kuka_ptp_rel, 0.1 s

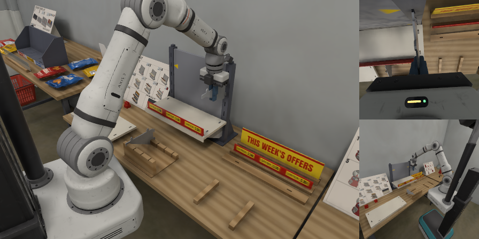R joints -15 31 92 0 54 1, 619 148 294, 4 1 -100, 24 -97 0, 3. Torso joints 515. Base. Camera -27 -592 810, 46 71 -54, 84 -54 0

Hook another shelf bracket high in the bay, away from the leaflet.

PTP_REL {A1 0.09, A2 0.06, A3 -0.11, A4 0.01, A5 0.05, A6 -0.09}
GRIP(0.4)
